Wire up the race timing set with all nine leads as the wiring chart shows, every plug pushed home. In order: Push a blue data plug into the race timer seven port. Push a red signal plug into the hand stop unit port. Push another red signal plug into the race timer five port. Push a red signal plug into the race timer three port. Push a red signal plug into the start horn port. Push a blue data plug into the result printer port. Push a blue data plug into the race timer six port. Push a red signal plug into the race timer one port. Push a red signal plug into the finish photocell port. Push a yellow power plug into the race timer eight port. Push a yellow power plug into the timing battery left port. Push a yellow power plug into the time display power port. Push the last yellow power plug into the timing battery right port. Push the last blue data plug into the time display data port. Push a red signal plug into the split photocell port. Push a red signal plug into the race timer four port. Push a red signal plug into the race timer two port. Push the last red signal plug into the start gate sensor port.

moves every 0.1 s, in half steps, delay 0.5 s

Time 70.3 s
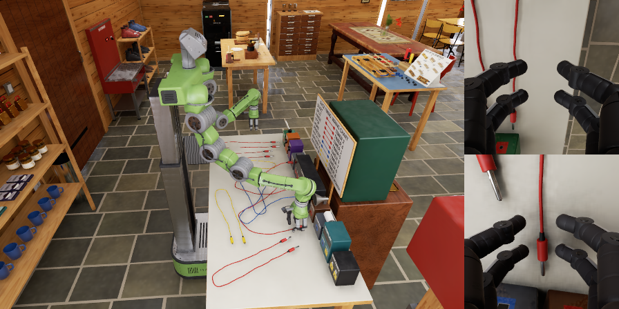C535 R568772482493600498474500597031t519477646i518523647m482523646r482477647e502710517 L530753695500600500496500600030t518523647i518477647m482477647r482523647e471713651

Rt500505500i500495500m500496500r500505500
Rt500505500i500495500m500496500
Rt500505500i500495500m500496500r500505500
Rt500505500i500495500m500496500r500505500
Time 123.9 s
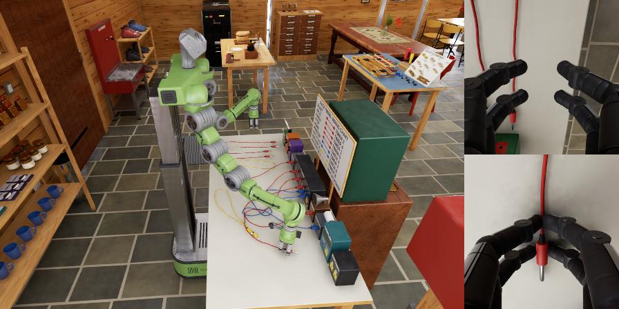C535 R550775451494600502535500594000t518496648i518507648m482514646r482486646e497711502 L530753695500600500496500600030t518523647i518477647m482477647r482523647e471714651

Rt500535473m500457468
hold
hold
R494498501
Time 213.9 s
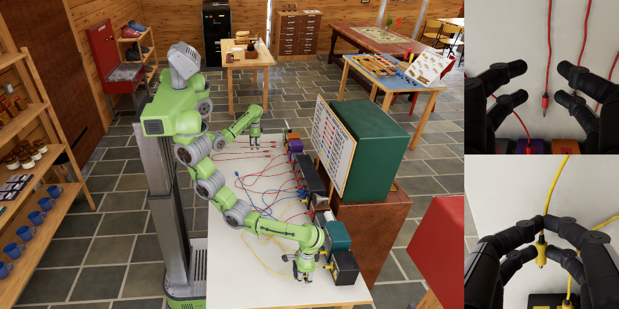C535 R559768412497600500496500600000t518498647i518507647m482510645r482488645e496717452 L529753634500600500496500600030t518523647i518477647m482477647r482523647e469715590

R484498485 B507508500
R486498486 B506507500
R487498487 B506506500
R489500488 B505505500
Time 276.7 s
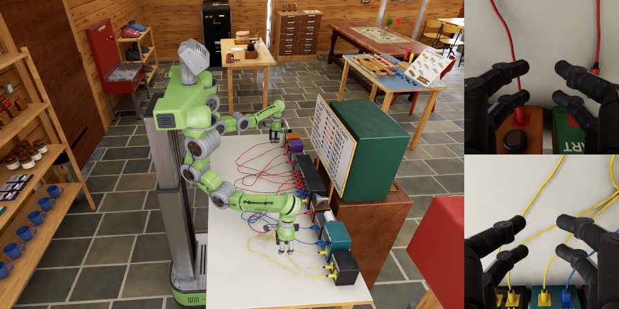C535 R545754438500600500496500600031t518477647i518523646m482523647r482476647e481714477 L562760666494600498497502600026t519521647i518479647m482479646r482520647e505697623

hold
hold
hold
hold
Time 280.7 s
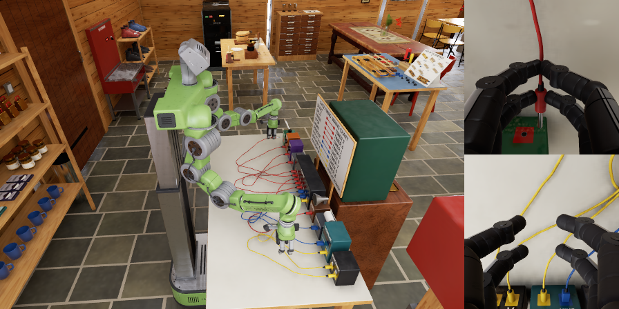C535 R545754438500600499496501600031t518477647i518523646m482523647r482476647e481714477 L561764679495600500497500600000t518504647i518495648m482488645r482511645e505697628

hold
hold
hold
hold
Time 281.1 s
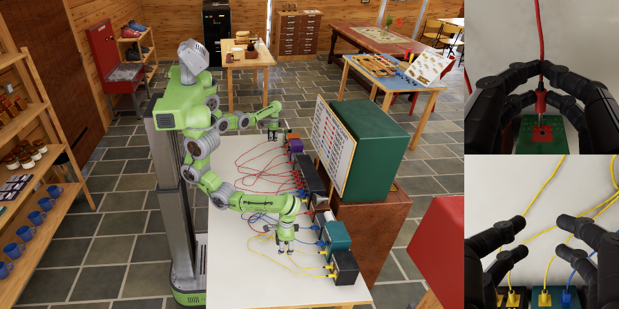C535 R545754438500600500496500600031t518477647i518523646m482523647r482476647e482715476 L563767673496600500496500600000t518504647i518495648m482488645r482511645e505700625

L498498499
hold
L496498499
hold
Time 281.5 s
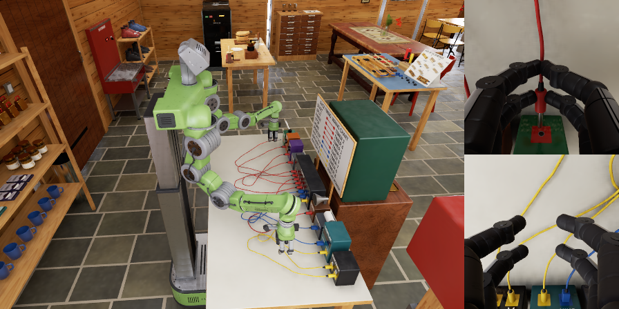C535 R545754438500600500496500600031t518477647i518523646m482523647r482476647e482715477 L563767673497600499496500600000t518504647i518495648m482488645r482511645e505700625

hold
hold
L512500502501498498500
L522502502501496498500
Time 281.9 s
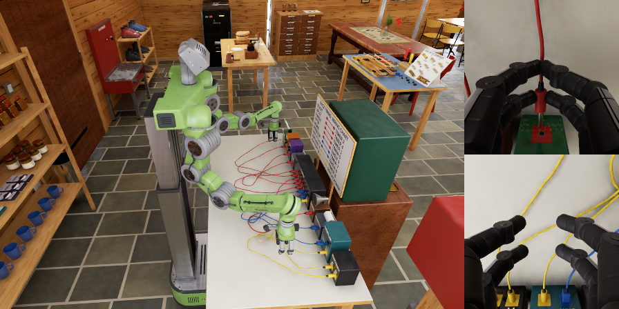C535 R545754438500600500496500600031t518477647i518523646m482523647r482476647e482715477 L563767673497600499496500600000t518504647i518495648m482488645r482511645e505700625

L522502502
L513500500
L510496498
L510494498
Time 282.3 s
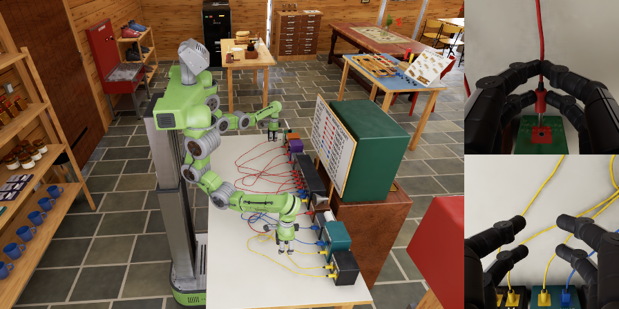C535 R545754438500600500496500600031t518477647i518523646m482523647r482476647e482715477 L562767673497600500496500600000t518504647i518495648m482488645r482511645e505700625

L506494499
L503496500
hold
hold
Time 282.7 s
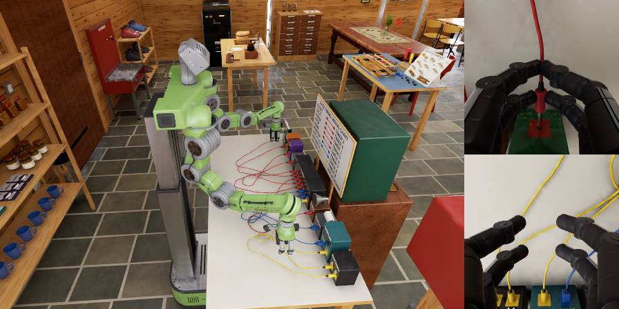C535 R545754438500600500496500600031t518477647i518523646m482523647r482476647e482715477 L566768674497600500494500600000t518504647i518495648m482488645r482511645e508698626

L498498499
L506498499
L516496500
L521496499
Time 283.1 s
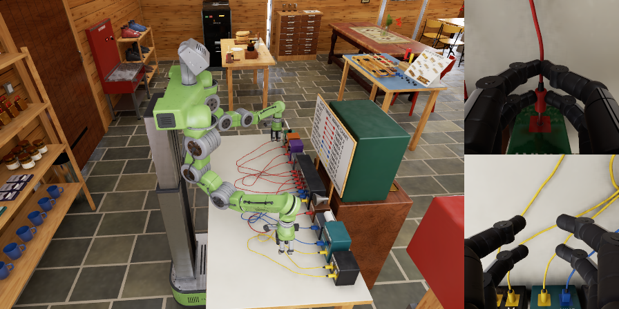C535 R545754438500600500496500600031t518477647i518523646m482523647r482476647e482715477 L568767674497600500494500600000t518504647i518495648m482488645r482511645e509697627

L523494500
L523496500
L521494499
L524492499
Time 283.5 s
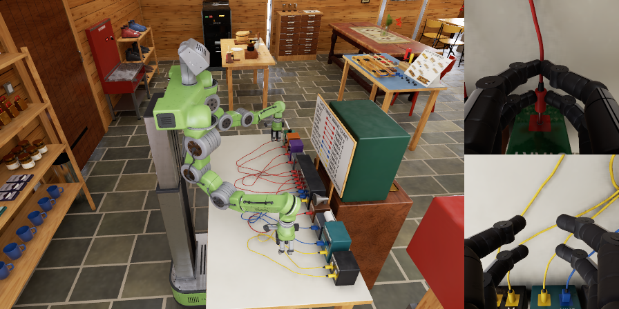C535 R545754438500600500496500600031t518477647i518523646m482523647r482476647e482715477 L569767674497600500494500600000t518504647i518495648m482488645r482511645e511696627

L528492500
L530492501
L523494500
hold
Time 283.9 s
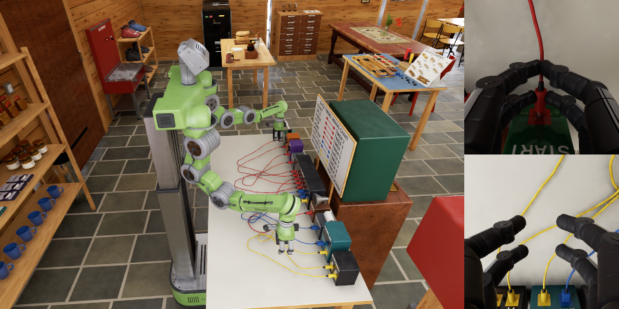C535 R545754438501600500496500600031t518477647i518523646m482523647r482476647e482715477 L572767674496600500495500600000t519504647i518495648m482488645r482510645e513693628

hold
hold
hold
L504494498
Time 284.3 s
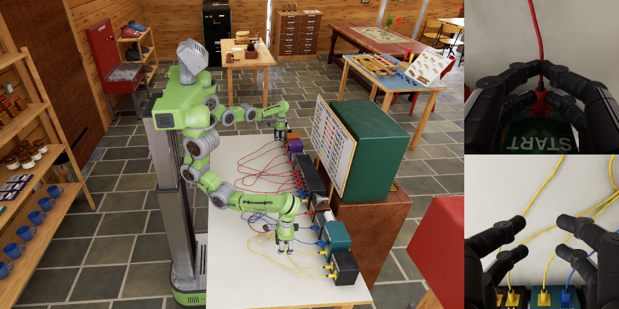C535 R545754438500600500496500600031t518477647i518523646m482523647r482476647e482715476 L574767674496600500495500600000t519504647i518495648m482488645r482510645e517690630

L493496499
L491496498
L494496498
hold
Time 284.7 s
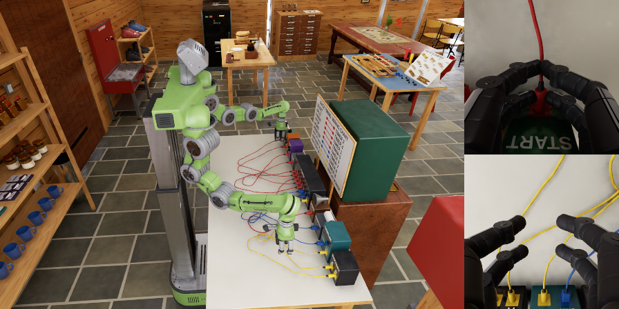C535 R544754438501600500496500600031t518477647i518523646m482523647r482476647e482715476 L574767674496600500495500600000t519504647i518495648m482488645r482510645e517690630

hold
hold
L498498499t500466475i500548458m500543468r500457467
Lt500480486i500534475m500531481r500470481
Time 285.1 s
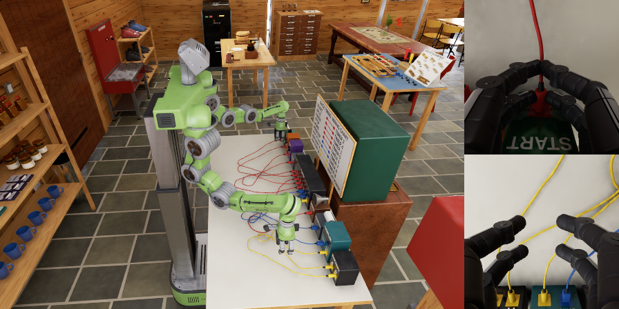C535 R545754438500600500496500600031t518477647i518523646m482523647r482476647e482715477 L574767674497600500495500600000t519504647i518495648m482488645r482511645e514692628

L498496499t500510498i500499495m500501498r500500498
L498496499t500529500i500471499m500477501r500524501
Lt500532501i500464500m500472501r500529501
L498494499t500525501m500473501r500529501
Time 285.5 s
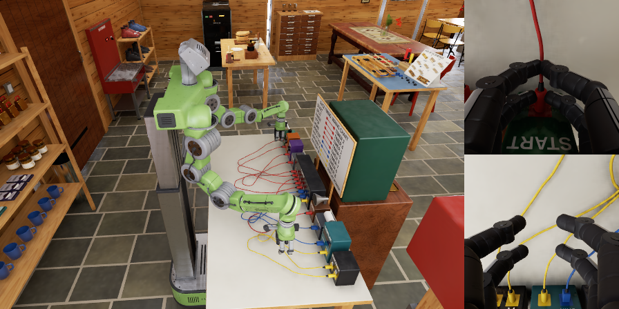C535 R545754438500600500496500600031t518477647i518523646m482523647r482476647e482715477 L574767674497600500495500600000t519504647i518495648m482488645r482510645e514692629

L498492499i500485500m500487500r500513500
L497486497i500496500m500497500r500503500
L486468492
L473450483
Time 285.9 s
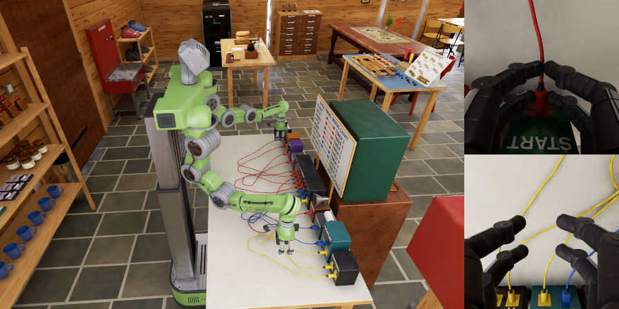C535 R545754438500600500496500600031t518477647i518523646m482523647r482476647e482715477 L574767674497600500495500600006t519513645i518492645m482485645r482514645e515692629

L446444462m500501500e448536463
L421448439498502499500r500499500
L400456420498502499500
L394462412498502499500
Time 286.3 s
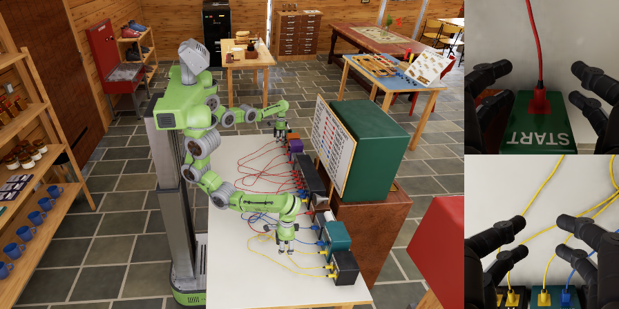C535 R545754438500600500496500600031t518477647i518523646m482523647r482476647e482715477 L574765674497600500494500600061t519538646i518462646m482460646r482540646e514692629

L401468413498502499500
L412472421
L428480437
L444490455
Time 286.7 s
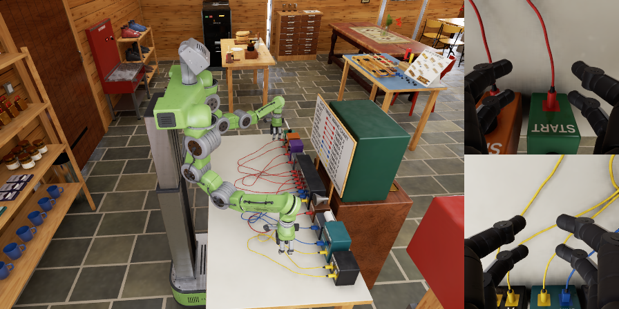C535 R545754438500600500496500600031t518477647i518523646m482523647r482476647e482714477 L562754665499600500495500600061t519538646i518462647m482462646r482538646e498701617

L464496474497500500500
L485500490
hold
hold
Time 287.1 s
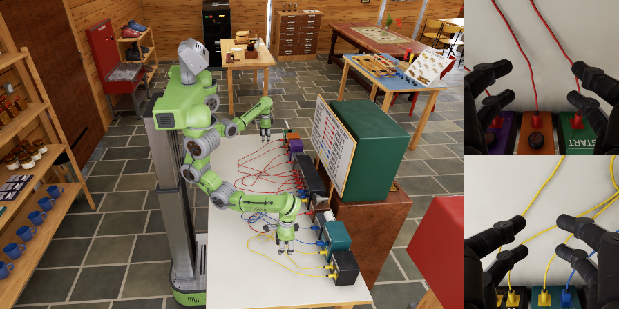C535 R545754438500600500496500600031t518477647i518523646m482523647r482476647e482714477 L544748650501600501496499600061t519538646i518462647m482462646r482538646e484704605

hold
hold
hold
L497500500
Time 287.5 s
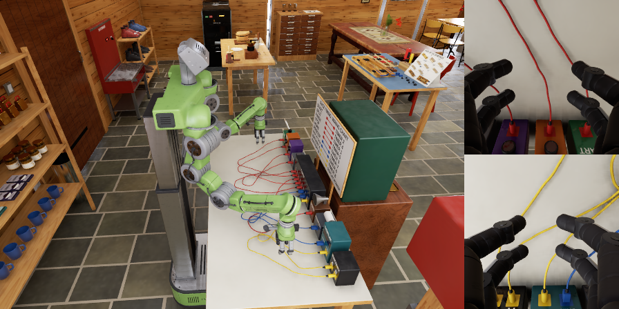C535 R545754438500600500496500600031t518477647i518523646m482523647r482476647e482714477 L537746644501600500496500600061t519538646i518462647m482462646r482538646e476704600

hold
hold
L499500502
hold
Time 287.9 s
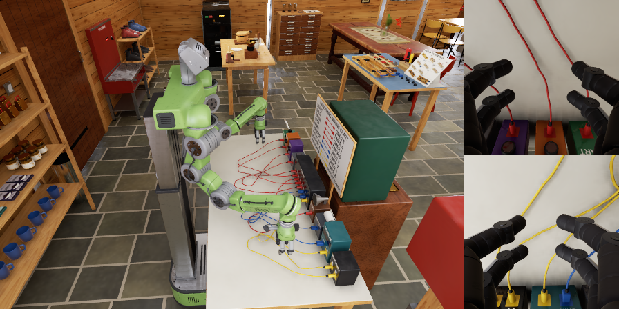C535 R545754438500600500496500600031t518477647i518523646m482523647r482476647e482714477 L537747644501600500496500600061t519538646i518462647m482462646r482538646e476703600

hold
hold
hold
hold
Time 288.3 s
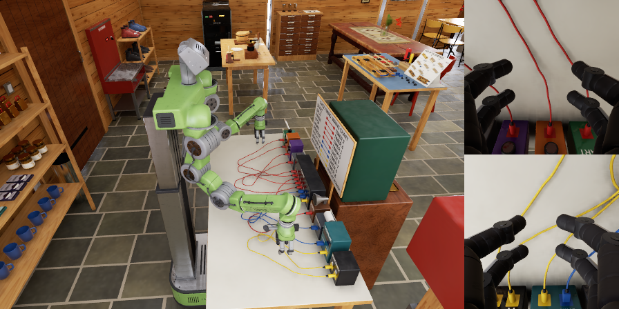C535 R545754438500600500496500600031t518477647i518523646m482523647r482476647e482714477 L537747644501600500496500600061t519538646i518462647m482462646r482538646e476704600

hold
hold
hold
hold
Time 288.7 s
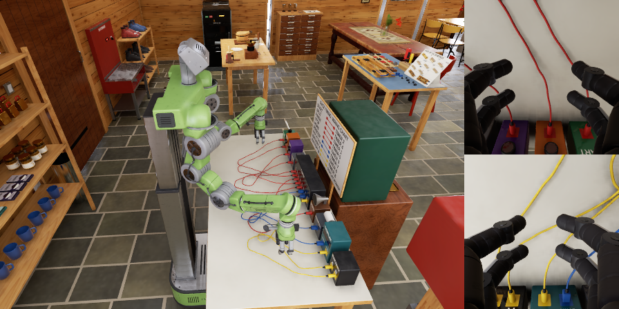C535 R545754438500600500496500600031t518477647i518523646m482523647r482476647e482714477 L537747644501600500496500600061t519538646i518462647m482462646r482538646e476704600

done
